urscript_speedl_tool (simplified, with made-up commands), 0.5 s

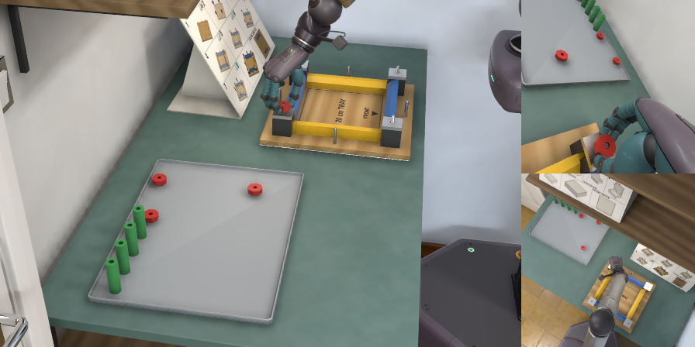R 56 864 1528, 0 100 0, -86 0 -51, 23, tips 15 28 124, 23 65 125, 6 66 125, -10 41 58, -22 41 53. Base. Camera 1755, 0 57 82, 100 0 0

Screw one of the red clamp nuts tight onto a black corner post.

speedl(in_tool([0.004, -0.002, 0.003, 0.01, 0.00, 1.16]), a=5)
rq_move(233)
set_thumb([0.000, -0.004, 0.001])
set_index([0.001, 0.002, 0.001])
set_middle([-0.001, -0.001, -0.001])
set_ring([-0.001, 0.003, -0.003])
set_little([0.000, 0.001, -0.002])
set_base([0.000, 0.000, 0.000])
